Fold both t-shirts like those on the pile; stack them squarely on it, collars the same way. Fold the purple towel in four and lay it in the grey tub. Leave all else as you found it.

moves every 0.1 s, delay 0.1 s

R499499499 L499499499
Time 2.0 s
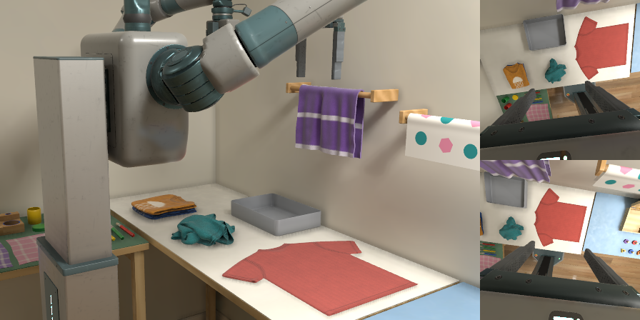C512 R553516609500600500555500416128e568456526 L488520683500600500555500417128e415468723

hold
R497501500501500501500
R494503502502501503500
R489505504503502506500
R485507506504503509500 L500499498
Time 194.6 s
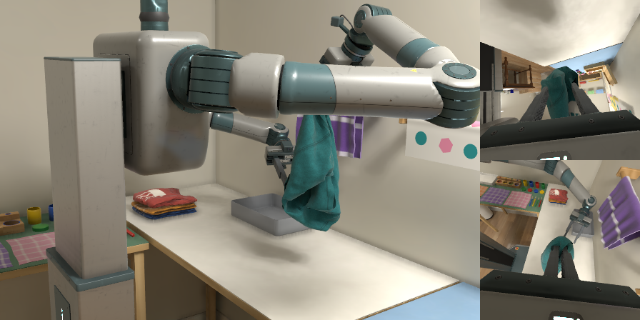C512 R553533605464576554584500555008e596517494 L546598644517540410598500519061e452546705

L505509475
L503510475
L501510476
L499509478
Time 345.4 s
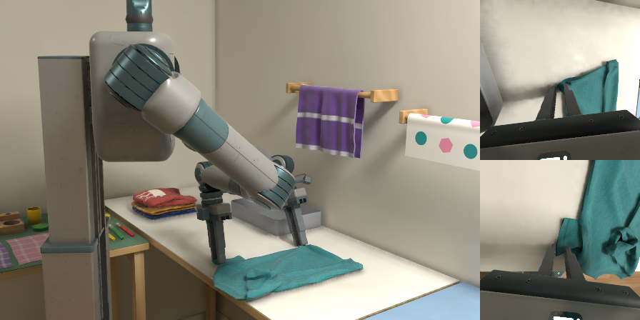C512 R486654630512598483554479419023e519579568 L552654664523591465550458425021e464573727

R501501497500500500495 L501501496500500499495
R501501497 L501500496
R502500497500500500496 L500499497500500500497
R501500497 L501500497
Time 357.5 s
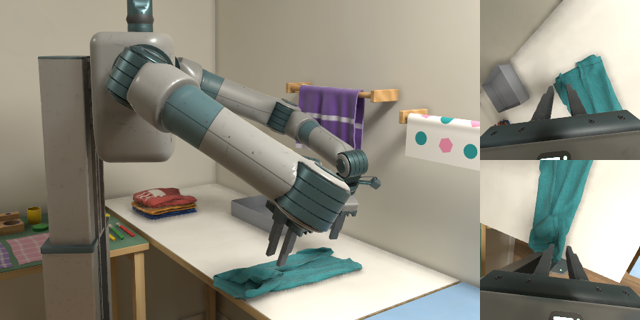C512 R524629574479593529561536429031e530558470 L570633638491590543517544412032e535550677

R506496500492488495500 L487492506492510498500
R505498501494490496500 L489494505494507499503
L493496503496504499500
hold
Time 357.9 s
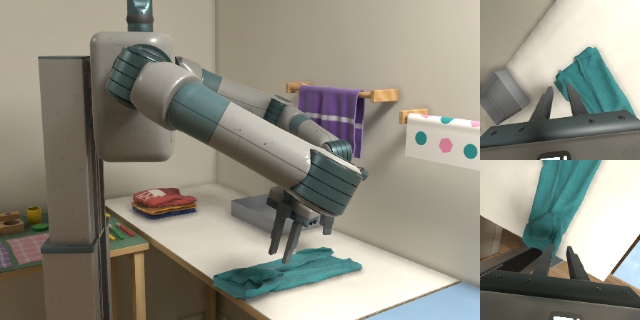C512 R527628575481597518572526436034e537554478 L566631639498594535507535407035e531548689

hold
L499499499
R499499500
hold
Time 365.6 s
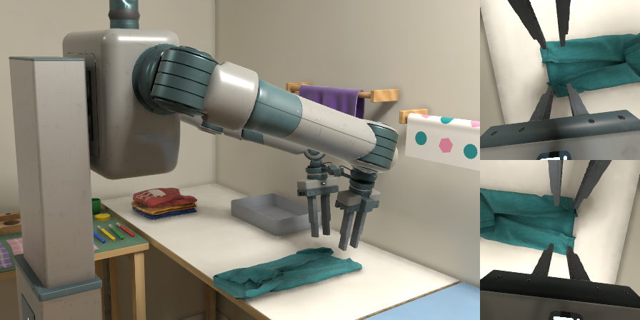C512 R580639620488598512583503555034e569548532 L564639644507598484417497445035e478549669

R500514500e499517503 L500514499e503517497
hold
hold
hold
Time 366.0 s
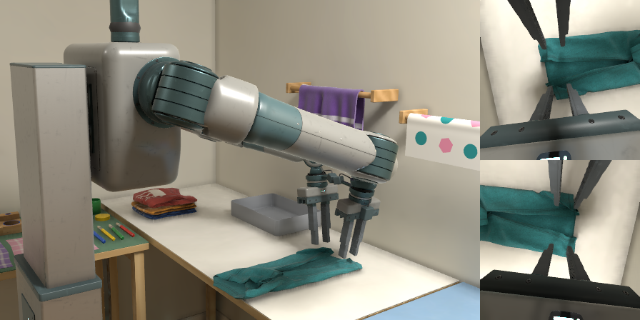C512 R581645620488598512584503555034e570554532 L565645644507598484417497445035e478555670

hold
hold
hold
R500499501 L500499501500500501500
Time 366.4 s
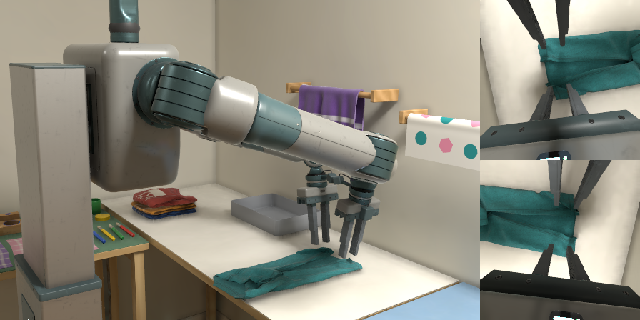C512 R581645620488598512584503555034e570554532 L564645644507598484417497445035e478555670

R502499502499500501503 L501499502500500502503
R505500505497500501500 L503500505500500503500
R508501507496500502503 L504501506500501504500
R509502508495499502500 L504502508500501505500
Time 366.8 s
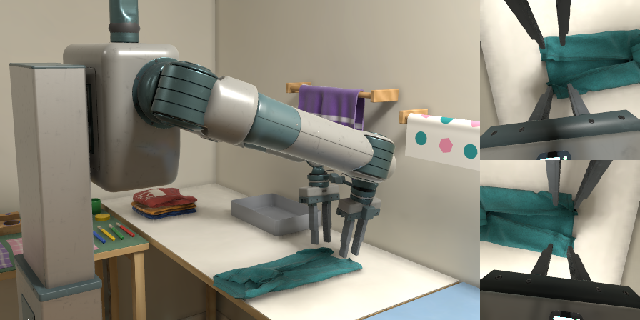C512 R582645621487599510583505555038e569554534 L565645646504599483417494445038e480555668

R509503508495499502503 L504503508500500506505
R509505508494499502500 L504505507501500507500
R506506506493500502500 L503506505501500507500
R503508504494500502500 L501509503501501506500
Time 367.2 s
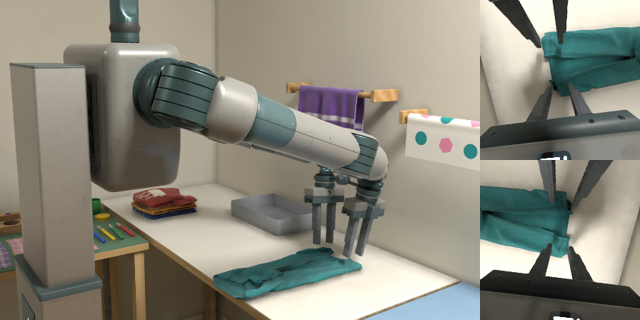C512 R586647625483598504583512555041e563554546 L567647648497599483417488445043e486555662

R500511501496500501500 L500511501501500504500
R499513499 L498513500
R498513497499500499500 L498513499501500501500
R498510497 L498511499
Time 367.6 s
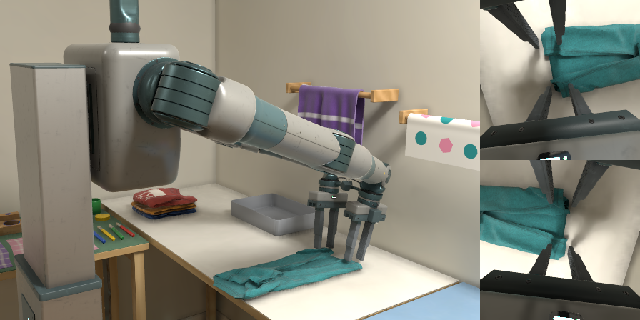C512 R586651626481598499582516555041e553556559 L568651649492598484418484446043e492557653

R497507497 L498508498
L498504499
R496501496
Re494500506
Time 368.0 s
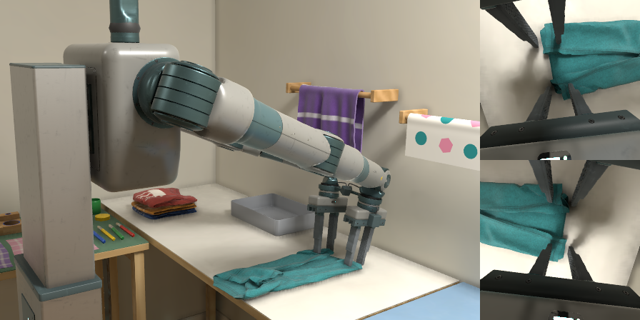C512 R587654626482598499582516554041e547557565 L567654649491598484418484446043e493558650

hold
hold
hold
hold
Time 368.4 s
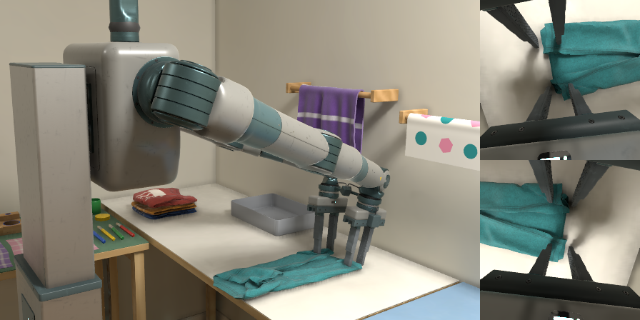C512 R586654626482598499582516555041e546557565 L567654649491598484418484446043e493558650

hold
L498498498
L498498497
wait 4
L498500499
R496499496 L498501499
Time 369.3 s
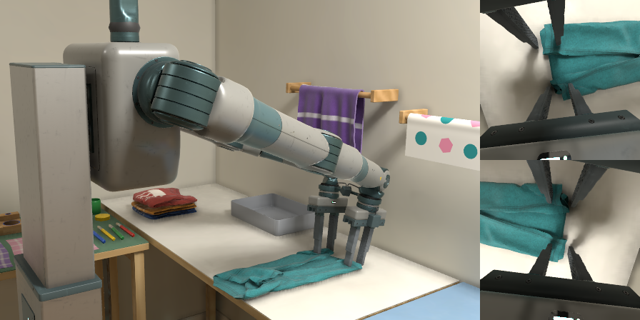C512 R586654626482598499582516555041e547557565 L567654649491598484418484446043e493558650

L498502498
R496500496500500500495 L498502498500500500495
R495500496 L497503497
R494500495500500500494 L495502496500500500489
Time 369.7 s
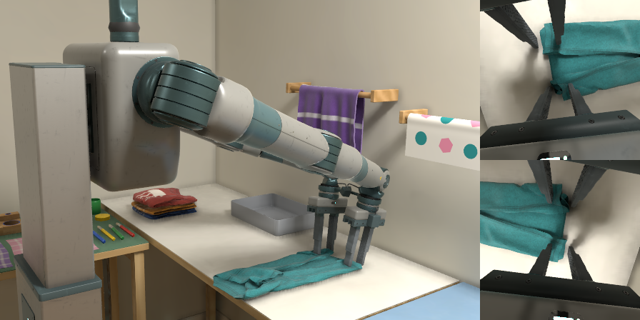C512 R587654626482598499582516555036e546557566 L567655649492598484418484446042e493559650

R493499495
R494499494500500500494 L494501496499500500494
R493499494500500501500 L494500495
R494499494500500501493 L493500495499500500493
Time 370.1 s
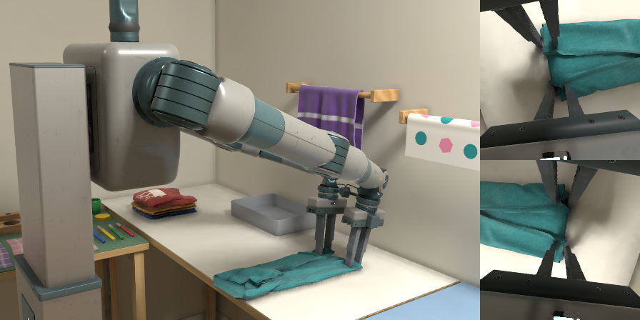C512 R586655625483598499582515555025e551557561 L567655648492598485417485446026e492559651

R493499494 L493500495
R494499495500500500494 L494500496500500500493
R494499495 L495500497
R495499496500500500495 L495501498500500500495
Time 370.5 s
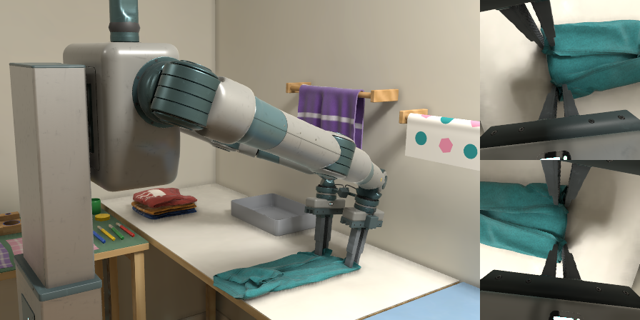C512 R584655624482598499582516555013e553558557 L565655647492598484417485446014e490559654

R495500496 L495501497
R496501496 L495501498
R496501496 L495501498
R496500496 L495501498
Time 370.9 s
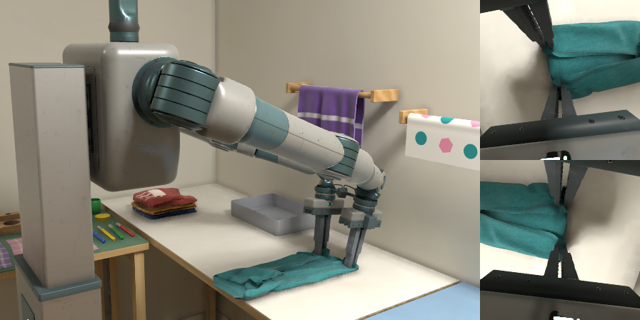C512 R583655624482598499582516555007e555558555 L564655646492598484417485446008e489560655

R496500496
hold
hold
hold
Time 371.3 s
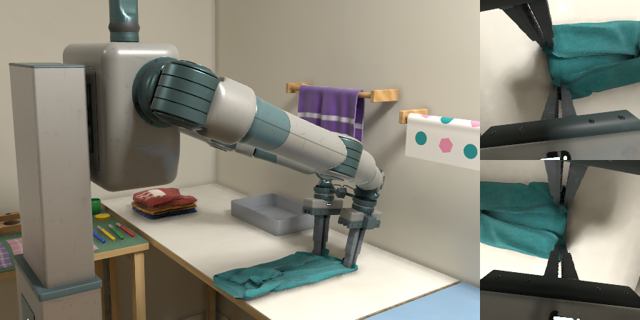C512 R582655623482598499582516555007e556558553 L564655646492598484417485446008e488560656

R496495497501500499500 L496496499
R494489495502500498500 L494490498502500498500
R491481493503500496500 L491481496503500497500
R488473492503500495500 L489473494504500495495
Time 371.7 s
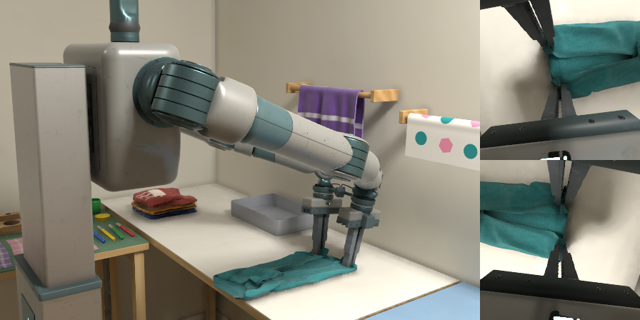C512 R581653622484599500583514555007e559557550 L563654646493599485417486446008e487559658

R485469490504501494500 L487469492504500494500
R484469489505501493500 L486469491504500493500
R484471488505500493500 L485470490504500493500
R483472488506500494500e517482472 L484470490504500492500e481485524
